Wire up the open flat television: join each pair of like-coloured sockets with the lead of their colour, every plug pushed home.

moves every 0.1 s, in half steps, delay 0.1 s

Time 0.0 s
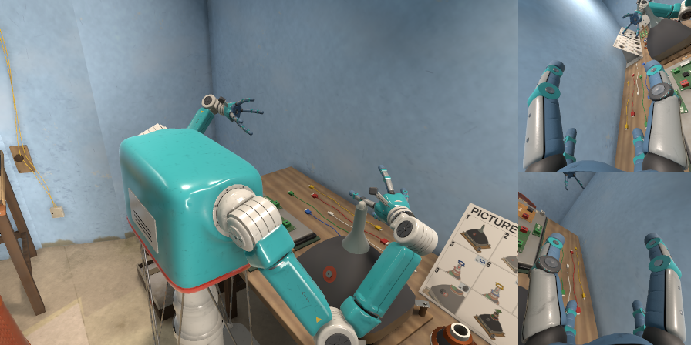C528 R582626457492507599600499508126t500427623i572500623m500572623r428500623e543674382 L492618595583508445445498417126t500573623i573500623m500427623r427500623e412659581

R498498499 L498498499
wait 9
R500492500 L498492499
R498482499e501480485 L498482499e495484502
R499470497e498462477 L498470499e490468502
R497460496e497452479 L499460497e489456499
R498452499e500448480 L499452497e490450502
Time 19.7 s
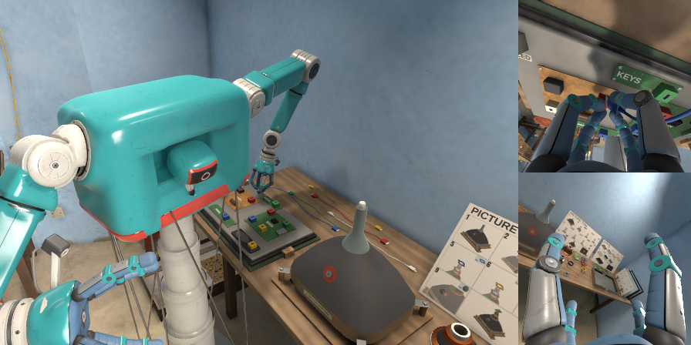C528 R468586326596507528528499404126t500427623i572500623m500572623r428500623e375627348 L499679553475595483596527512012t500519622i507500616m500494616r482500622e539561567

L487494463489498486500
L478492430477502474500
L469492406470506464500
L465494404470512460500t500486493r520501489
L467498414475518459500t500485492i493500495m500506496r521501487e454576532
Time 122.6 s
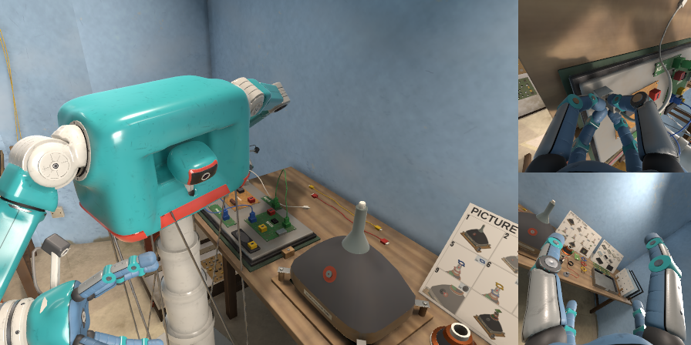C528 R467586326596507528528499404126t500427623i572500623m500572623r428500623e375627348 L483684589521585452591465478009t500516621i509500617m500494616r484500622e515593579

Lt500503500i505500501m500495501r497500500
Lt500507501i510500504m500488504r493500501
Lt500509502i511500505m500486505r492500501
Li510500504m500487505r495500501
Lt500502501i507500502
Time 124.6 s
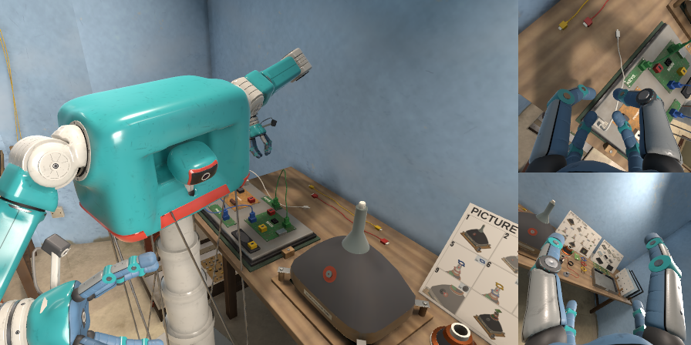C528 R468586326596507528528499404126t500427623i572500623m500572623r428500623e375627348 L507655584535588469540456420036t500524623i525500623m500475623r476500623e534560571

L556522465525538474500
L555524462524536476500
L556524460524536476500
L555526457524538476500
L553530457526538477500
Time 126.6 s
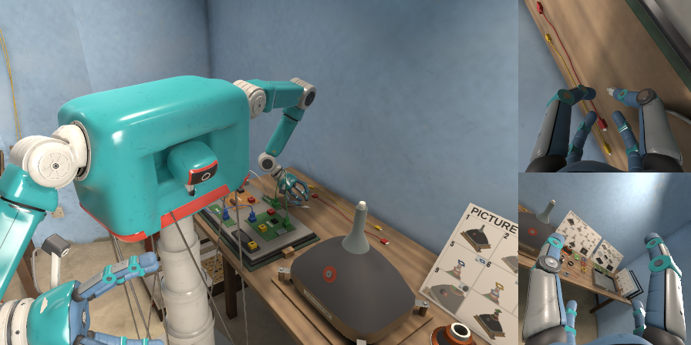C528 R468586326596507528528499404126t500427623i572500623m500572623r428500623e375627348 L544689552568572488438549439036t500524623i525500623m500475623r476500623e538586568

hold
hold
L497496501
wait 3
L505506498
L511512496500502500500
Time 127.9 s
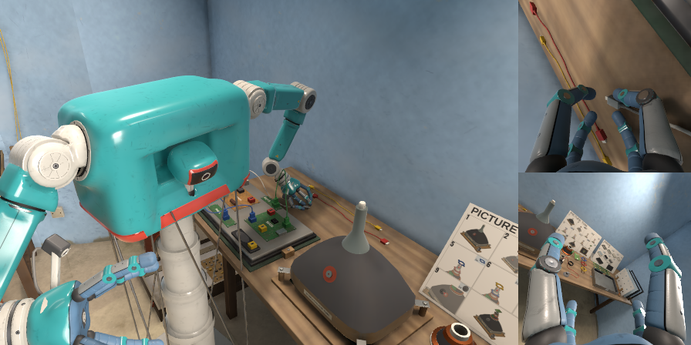C528 R468586326596507528528499404126t500427623i572500623m500572623r428500623e375627348 L548695551568572487436549441034t500523622i525500623m500475623r477500623e538590567

hold
Lt500502501
Lt500503501r498500500
Lr497500500
L501502503t500504502r497500501
L500502504
Lt500505502r496500502
Lt500505502
hold
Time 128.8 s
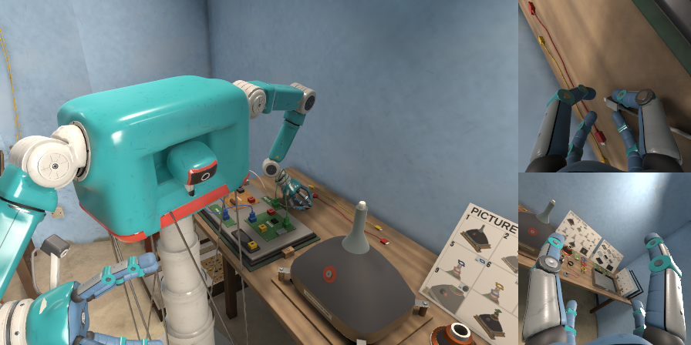C528 R467586325596507528528499404126t500427623i572500623m500572623r428500623e375627348 L548695551568572486436549440034t500523623i525500623m500475623r477500623e538590567

Lt500506502r495500501
Lt500499501i496500500m500503500r501500501
Lt500490501i488500500m500511500r511500501
L500506504503500499500t500489500i488500500m500511500
L501506503t500489500i487500500m500512500r512500500
L500504500t500501500i494500500m500505500r500500499
L502506501i495500500m500505500
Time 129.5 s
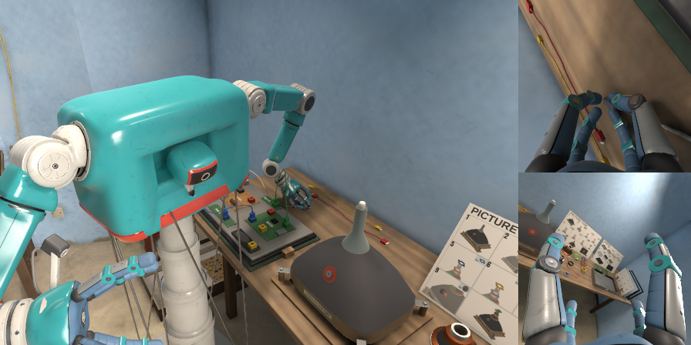C528 R467586325596507528528499404126t500427623i572500623m500572623r428500623e375627348 L548696552569572487437550441014t500515624i512500624m500487623r484500625e538591567

L502508501t500490495i490500494m500509495r515500493
Lt500478487i474500480m500526481r531500480
L500506500t500468477i464500463m500536464r543500463
Lt500466471i466500461m500535461r545500454
Lt500467472i468500464m500534463
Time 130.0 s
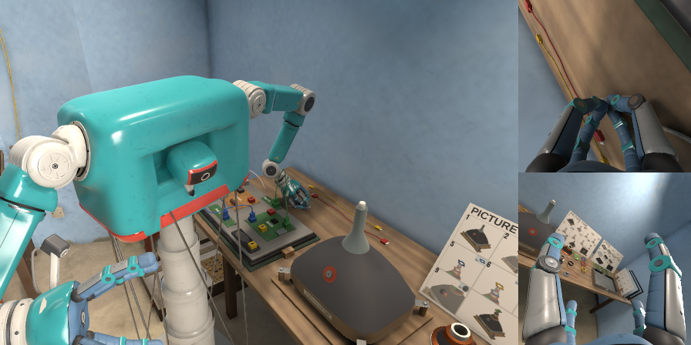C528 R467586325596507528528499404126t500427623i572500623m500572623r428500623e375627348 L548696552569572487437550441005t500512623i503500618m500494619r486500623e538591567

Lm500534464
hold
hold
R502494501 L501500498
R502482501e494480499 L501490498e493488506
R499464502e491460500 L501472498e487470509
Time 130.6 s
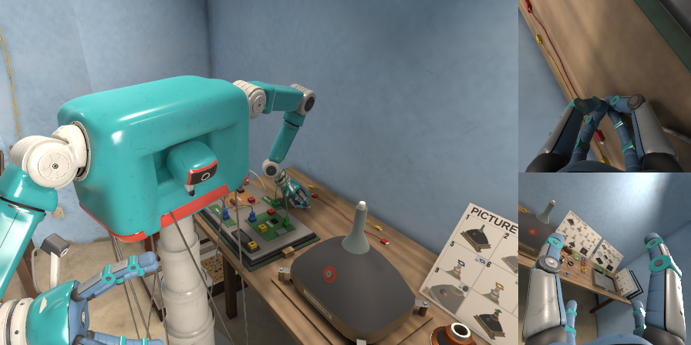C528 R468585326596507528528499404126t500427623i572500623m500572623r428500623e374625347 L548696551568572487436550441004t500512622i502500618m500494619r485500624e537590567

R497452501e492450498 L499454502t500470477i470500469m500532468r544500458e489454510
R497446501e494448495 L499444502t500475482i475500477m500527476r539500467e491446509
R500448500e494450495 L500446500t500477484i477500479m500525479r538499470e491448509
R500456500e496456498 L500456500r538499470e492456507
R500462500e497460501 L500460500r538499470e493462506
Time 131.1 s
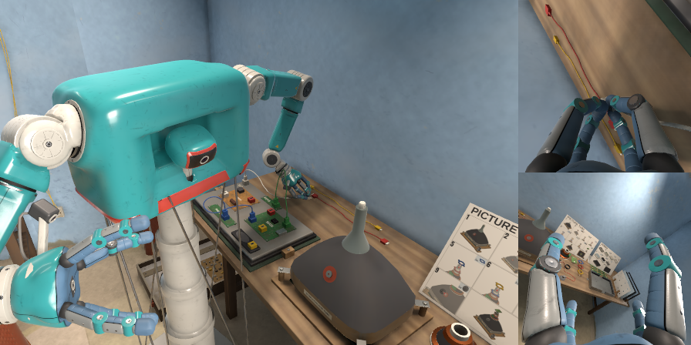C528 R468572326596507528528499404126t500427623i572500623m500572623r428500623e373611346 L548683552568572487436550441005t500512622i502500618m500494619r485500624e534576570

R500460500e496458500 L499458502r539499469e493460506
R500462500e495458502 L497462501e491462505
R500472500e495464506 L500472500e489472506
R500486500e496482505 L500486500e488486503
Lr539499468
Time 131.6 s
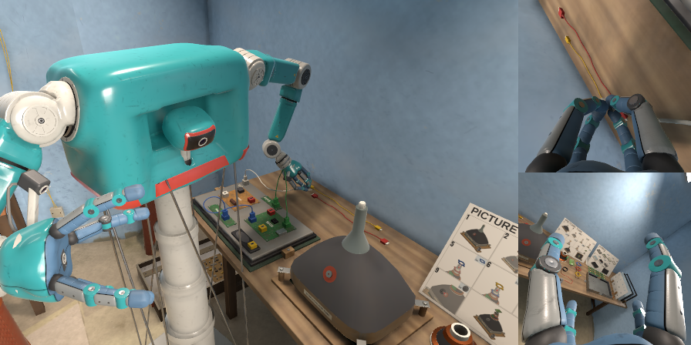C528 R468564326596507528528499404126t500427623i572500623m500572623r428500623e372602347 L548675552568572487436550441005t500512622i502500618m500494619r485500624e532568571

Lr539499468
Lr539499468
Lr539499468
Lt499477485r539498468
Lr539498468
Lr539498468
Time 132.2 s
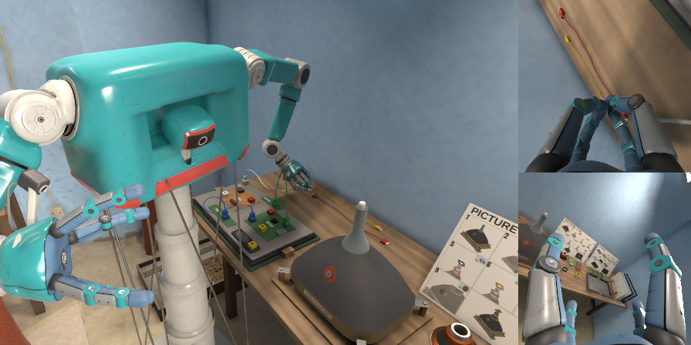C528 R468564326596507528528499404126t500427623i572500623m500572623r428500623e372602347 L548675552568572487436550441005t500512622i502500618m500494619r485500624e532568571

L499496502496502503500t499477484r539498468
L497488507492510507500t499477484r539498468
L491480514491518515500t499477484r539498468
L482476520487524527500t499477484r539498468
L468476525486530535500t499477485r539498468
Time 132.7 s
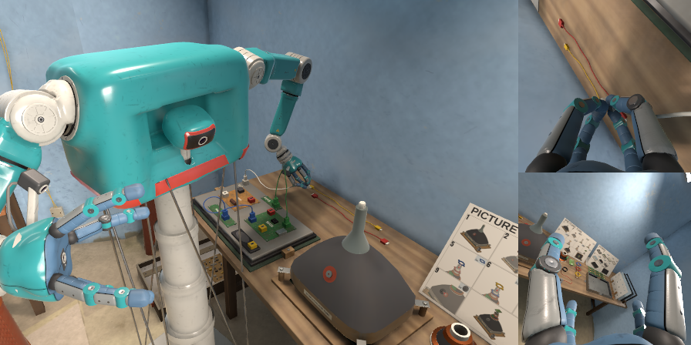C528 R468564326596507528528499404126t500427623i572500623m500572623r428500623e372602347 L546671554557578474424537446005t500512622i502500618m500494619r485500624e534560571

L453478524488532539500t499477485r539498468
L443482522495532540500t499477485r539498468
L439488518499532539500t499477485i477500480r539498468
L432492512505530542500t499477485m500525479r539497468
L430494509511528543500t499478485i478500480m500525480r538497469
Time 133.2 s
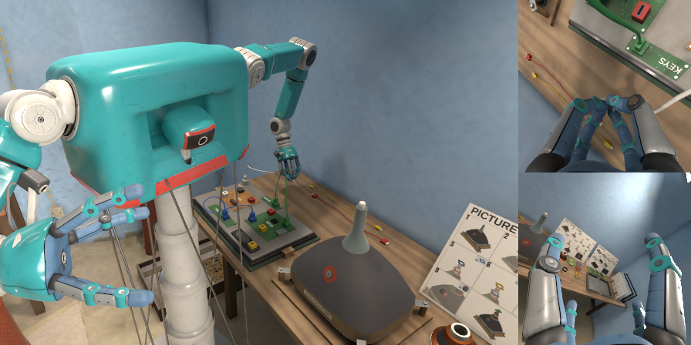C528 R468564326596507528528499404126t500427623i572500623m500572623r428500623e372602347 L529668559514591460404502471005t500512623i502500618m500494619r485500624e537550570

L426496507516528541500t499478485r538497470
L422500506520526538500t499478485i478500481m500524480r538497470
L419502499523526535500t499478485r538497469
L416502496527528532500t499478486m500524481r538497470
L412502494529528531500t499478485m500525480r538497469
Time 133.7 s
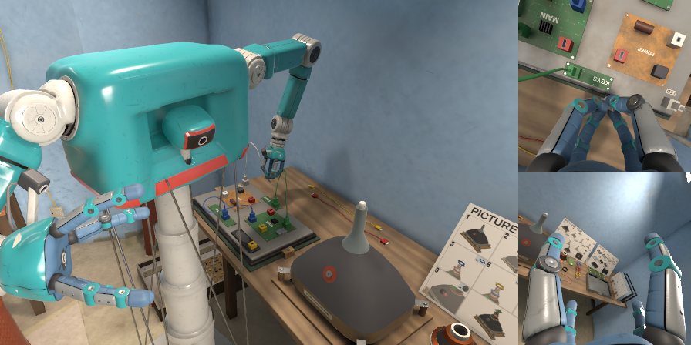C528 R468564326596507528528499404126t500427623i572500623m500572623r428500623e372602347 L507669560473595482405471492005t500512623i502500618m500494619r485500624e540548568

L411504492532528530500t499478486m500524481r538497470
L409504491533530529500t499478486r538497470
L409504491533530524500t499479486r538496470
L413504488534528516500t499479486i479500482r538496470e490576498
L420508487537528511500t499479486r537496470e483592494
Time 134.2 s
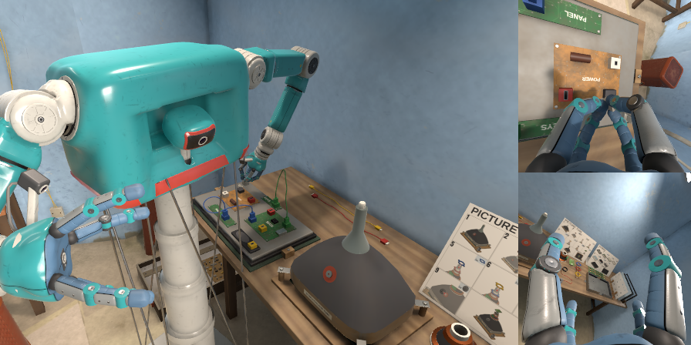C528 R468564326596507528528499404126t500427623i572500623m500572623r428500623e372602347 L482670558452585520414450504005t500512623i502500618m500494619r485500624e538562568

L431512487538530504500t499479486r537496470e474604490
L442518491537530497500t499479486r537496470
L462522491534530494500t499479486r537496470
L478518494528524493500t499479486r537496470
L491510496520516494500t499479486r538496470
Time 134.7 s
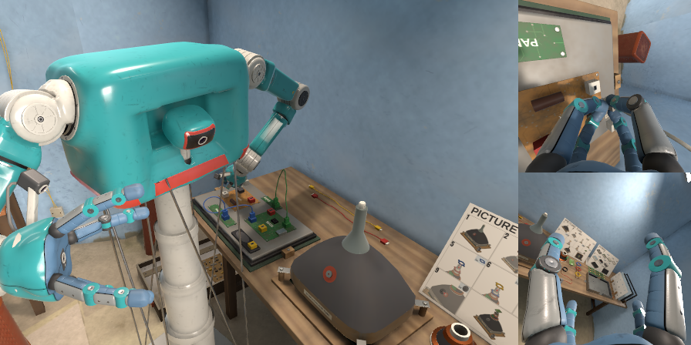C528 R468564326596507528528499404126t500427623i572500623m500572623r428500623e372602347 L469675556463573557415449510005t500512623i502500618m500494619r485500624e530589563

L498504499511508496500t499479486r538496470
Lt498479486r538496470
Lt498479487r538496470
Lt498479487r538496470
Lt498479487r538496470
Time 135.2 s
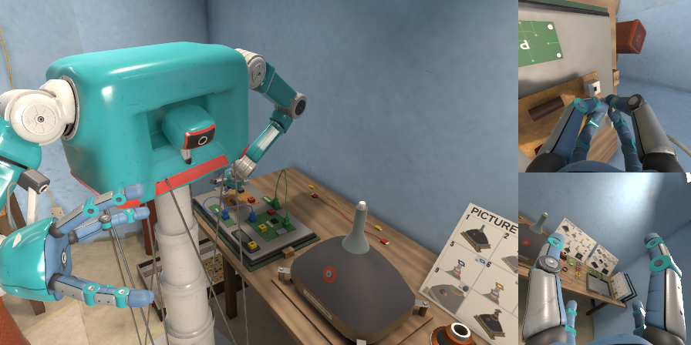C528 R468564326596507528528499404126t500427623i572500623m500572623r428500623e372602347 L469676556466571562414450511005t500512623i502500618m500494619r485500624e529593561

Lt498480487i480500483m500523482r536495472
L497500501t498485491i486500489m500517488r530495479
L496504500501502498500t499490495i492500494m500511494r525495485
L494506499t499490495i492500495m500511494r524495486
L494506499t499490495i492500495m500511494r526495484
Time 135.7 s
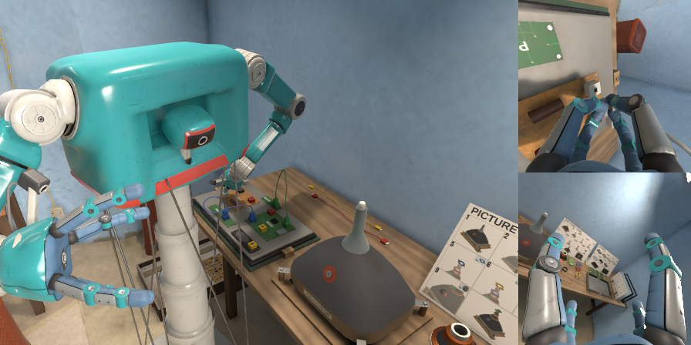C528 R468564326596507528528499404126t500427623i572500623m500572623r428500623e372602347 L468677556467571562414451512008t500514624i503500619m500493620r485500624e528594560

L494506499501500498500t499489495i492500495r525495485
L494506499t499489495i493500496m500510494r524495486
L494504499501502498500t499489494r523495486
L494504499t499489494i494500496m500509495r521495487
L496506500501500498500t499489494m500508495r520496488
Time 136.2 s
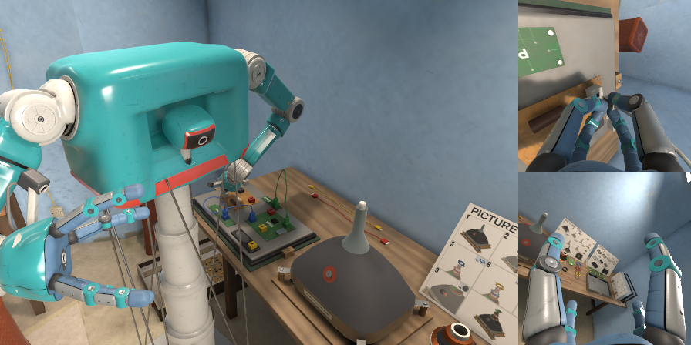C528 R468564326596507528528499404126t500427623i572500623m500572623r428500623e372602347 L466679556469571563413451512010t500516625i504500619m500492620r487500623e526597560

L496506500501500498500t499488494i494500496r520496488
L497504501t499487494i493500496m500510495r520496488
L498502504t499486493i493500495m500510494r521496487
L500502504t499486493i492500495m500511494r521496488
L500502504t499486493r521496488
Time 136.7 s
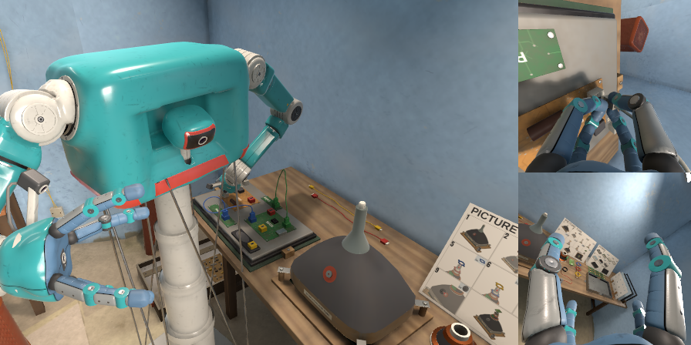C528 R468564326596507528528499404126t500427623i572500623m500572623r428500623e372602347 L466681556469571563413452512010t500516624i503500619m500492620r487500623e525598559

L500502504t499486493r520496488
L502502505t499485493i493500495r520496488
L502502505t499485493m500510494r520496488
L500504504t499485493r520496489
L500504504t499486493r519496489
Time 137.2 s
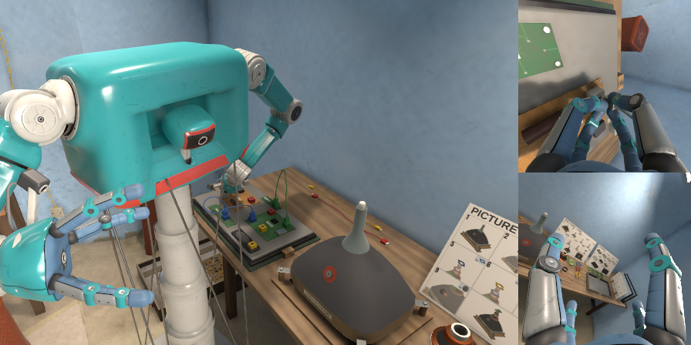C528 R468564325596507528528499404126t500427623i572500623m500572623r428500623e372602347 L466682558469571563413452512010t500516624i503500619m500492620r487500624e525598560

L500498500t499484492i491500495m500512493r521496488
Lt499482490i489500493m500514491r523496486
Lt499482490r523496486
Lt499482490r523496486
Lt499482490r523496486
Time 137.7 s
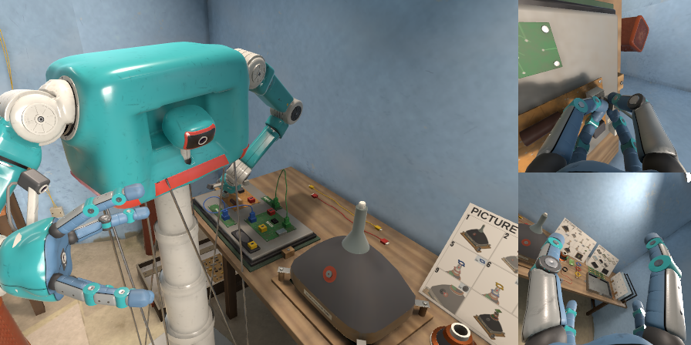C528 R468564325596507528528499404126t500427623i572500623m500572623r428500623e372602347 L466682558469571563413452512009t500515624i503500619m500493620r487500624e525597560

Lt499482490r523496486
Lt499484492i492500495m500511493r520497488
L498500499500504500500t499486493i494500496m500509495r518497490
L497500501500508500500t499486493r518497490
L500500500500506500500t499485492m500510494r519497489
L503500499t499482490i490500493m500514491r522497487
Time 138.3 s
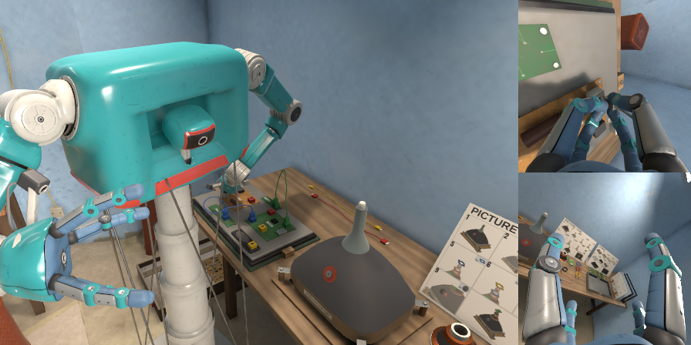C528 R468564325596507528528499404126t500427623i572500623m500572623r428500623e372602347 L466682558471571564414452515010t500515624i503500619m500492621r486500624e525598559

L504502497t499480488i487500490m500517488r525497484
L500502496t499478487i484500488m500519486r528497481
L497502496t499476485i482500486m500522484r531498478
L496502500t499473481i478500481m500526479r535498472
L497502501t499474482r535498472
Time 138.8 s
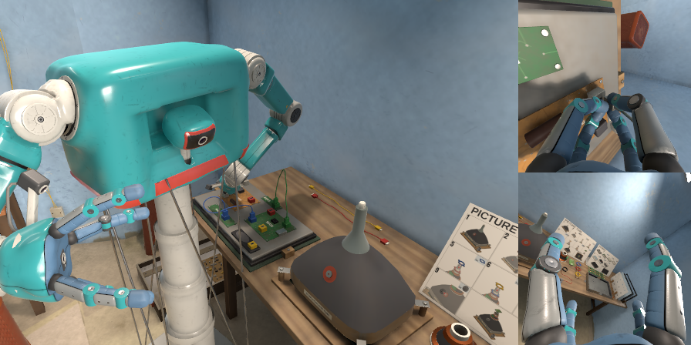C528 R468564325596507528528499404126t500427623i572500623m500572623r428500623e372602347 L466682557472571565414452515008t500514624i501500618m500493620r486500624e525599558

L501502503i485500486r535498472
L502504501500502500500t499475483i503500505m500512489r535498473
Lt499476485i509500511m500509493r534498475
L502504501498502499500t499477485m500508493r533498475
Lt499478486r532498477
